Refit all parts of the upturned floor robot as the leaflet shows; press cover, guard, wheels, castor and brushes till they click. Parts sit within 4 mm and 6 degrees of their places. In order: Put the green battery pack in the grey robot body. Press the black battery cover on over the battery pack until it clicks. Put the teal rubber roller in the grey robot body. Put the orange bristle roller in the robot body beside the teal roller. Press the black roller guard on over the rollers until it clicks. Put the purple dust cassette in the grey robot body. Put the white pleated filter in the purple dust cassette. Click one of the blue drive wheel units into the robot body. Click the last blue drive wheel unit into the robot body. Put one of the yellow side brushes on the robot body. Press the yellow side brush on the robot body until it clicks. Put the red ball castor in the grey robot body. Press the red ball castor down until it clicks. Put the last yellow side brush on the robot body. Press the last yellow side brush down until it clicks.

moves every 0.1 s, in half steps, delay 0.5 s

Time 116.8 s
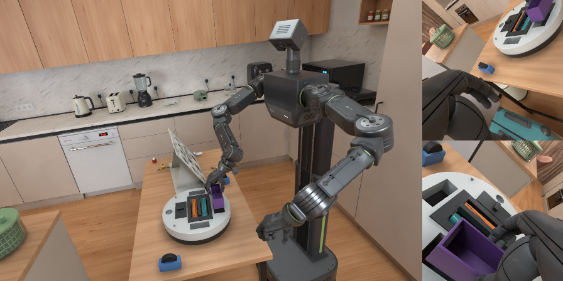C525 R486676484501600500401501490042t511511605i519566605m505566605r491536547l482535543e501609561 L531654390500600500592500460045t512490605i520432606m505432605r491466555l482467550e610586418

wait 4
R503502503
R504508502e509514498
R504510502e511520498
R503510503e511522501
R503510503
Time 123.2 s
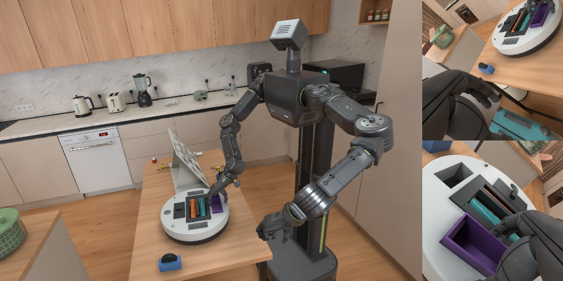C525 R487690483500600499400500491061t513505604i520579605m506579605r492534555l482533550e510623559 L531654390500600500592500460045t512490605i520432606m505432605r491466555l482467550e610586418

R465488625502488499500t500506500i500493501m500498500e437448610
R464498642502488499500t500512500i500489500m500495500e444448622
R466502651502488499500t500512500i500488500m500490500e458454632
R469504657502490499500t500509500i500489500m500488500e471462638
R473504658502492499500t500502500i500495500m500488500e485468642
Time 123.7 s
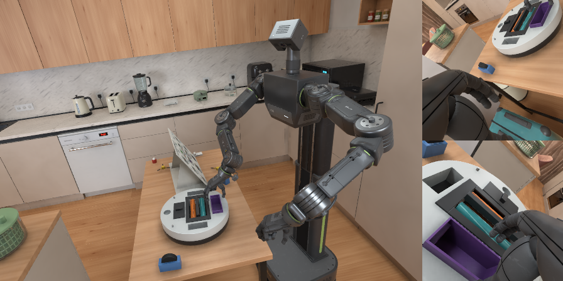C525 R484683489500600499401500488059t513505604i520576605m506578605r492534555l482533550e501616568 L531654390500600500592500460045t512490605i520432606m505432605r491466555l482467550e610586418

R477504660502494499500t500502500i500497500m500495500e497470643
R478502659t500499500m499500500
R481502659t500508499i499495499m499497499r500500499l501500500
R481502659500498500500t500501500i499500500m500497500r500499500
R481502659t500507498i500497499m500495499r500500499
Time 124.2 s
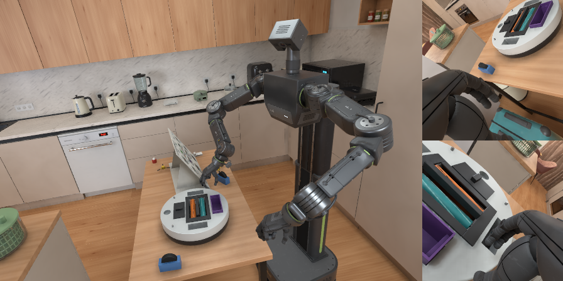C525 R478682512500600499402500481034t513517604i520562605m506567605r492534555l482533550e494609588 L531654390500600500592500460045t512490605i520432606m505432605r491466555l482467550e610586418

R481500659t500498500i501502500m500499500r500500501
R480500657m500501500
R477502657501502502500e560464609
R474504657e561460598
R472504657
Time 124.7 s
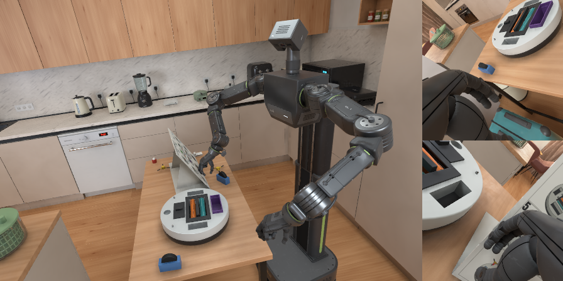C525 R473683542501600499402501478024t513522604i519557605m505560605r492534555l482533550e495603615 L531654390500600500592500460045t512490605i520432606m505432605r491466555l482467550e610587418

R470504655
R467506655
R465506655
R462508655
R460510653
